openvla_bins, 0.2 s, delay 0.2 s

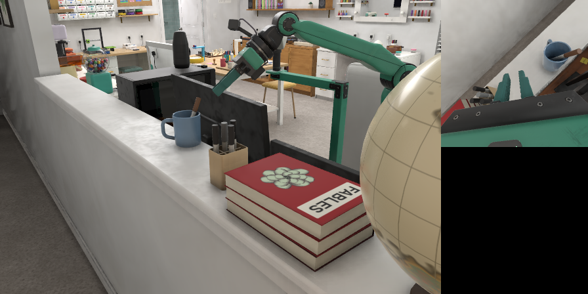R -5 -140 897, -72 68 15, -5 -27 96, 19. Camera 389, -4 -93 -37

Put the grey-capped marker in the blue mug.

139 140 104 134 108 118 45
